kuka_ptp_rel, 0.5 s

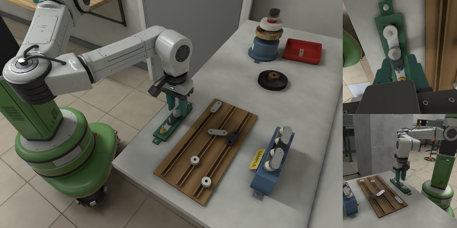R joints 90 82 -96 129 79 -91 -20, 687 -231 65, 0 0 -100, 87 -49 0, 33. Torso joints 402. Base. Camera 728 -751 593, -8 68 -73, 100 7 -5

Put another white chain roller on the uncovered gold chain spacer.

PTP_REL {A1 -1.83, A2 1.99, A3 2.29, A4 -20.27, A5 3.05, A6 2.06, A7 -18.52}
